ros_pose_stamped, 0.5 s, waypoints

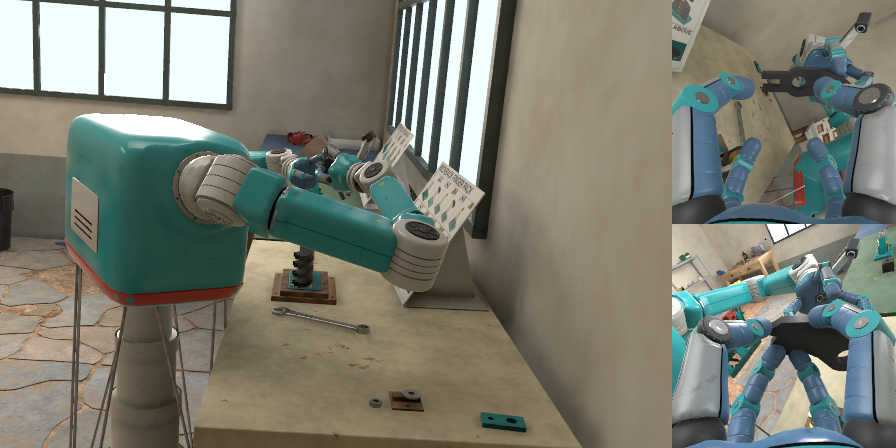R 390 -8 283, 0 100 -4, 34 -3 -94, 23, tips 0 -22 122, 34 0 122, 0 15 124, -8 0 120. L 438 74 234, 0 -100 -2, 26 -2 96, 64, tips 0 39 123, 39 0 123, 0 -38 123, -38 0 123. Base. Camera -467 -1390 549, 53 82 -23, 85 -53 8
right_pose: {position: {x: 0.3900, y: -0.0083, z: 0.2829}, orientation: {x: -0.709, y: -0.125, z: -0.123, w: 0.683}}
right_gripper: {position: 0.0235}
right_thumb: {thumb_x: 0.0000, thumb_y: -0.0221, thumb_z: 0.1222}
right_index: {index_x: 0.0338, index_y: 0.0000, index_z: 0.1225}
right_middle: {middle_x: 0.0000, middle_y: 0.0148, middle_z: 0.1242}
right_ring: {ring_x: -0.0075, ring_y: 0.0000, ring_z: 0.1204}
left_pose: {position: {x: 0.4379, y: 0.0738, z: 0.2336}, orientation: {x: 0.707, y: 0.095, z: -0.092, w: 0.695}}
left_gripper: {position: 0.0639}
left_thumb: {thumb_x: 0.0000, thumb_y: 0.0389, thumb_z: 0.1235}
left_index: {index_x: 0.0386, index_y: 0.0000, index_z: 0.1234}
left_middle: {middle_x: 0.0000, middle_y: -0.0385, middle_z: 0.1230}
left_ring: {ring_x: -0.0384, ring_y: 0.0000, ring_z: 0.1230}
base: {forward: 0.0000, left: 0.0000, turn_left: 0.000}

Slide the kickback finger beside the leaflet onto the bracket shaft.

right_pose: {position: {x: 0.3865, y: -0.0073, z: 0.2883}, orientation: {x: -0.700, y: -0.125, z: -0.128, w: 0.691}}
right_gripper: {position: 0.0084}
right_thumb: {thumb_x: 0.0010, thumb_y: -0.0021, thumb_z: 0.1112}
right_index: {index_x: 0.0028, index_y: 0.0000, index_z: 0.1085}
right_middle: {middle_x: 0.0040, middle_y: -0.0182, middle_z: 0.0992}
right_ring: {ring_x: 0.0105, ring_y: 0.0000, ring_z: 0.1084}
left_pose: {position: {x: 0.4373, y: 0.0738, z: 0.2332}, orientation: {x: 0.707, y: 0.095, z: -0.091, w: 0.695}}
left_gripper: {position: 0.0643}
left_thumb: {thumb_x: 0.0000, thumb_y: 0.0391, thumb_z: 0.1235}
left_index: {index_x: 0.0389, index_y: 0.0000, index_z: 0.1235}
left_middle: {middle_x: 0.0000, middle_y: -0.0388, middle_z: 0.1230}
left_ring: {ring_x: -0.0388, ring_y: 0.0000, ring_z: 0.1230}
base: {forward: -0.0001, left: 0.0000, turn_left: 0.000}
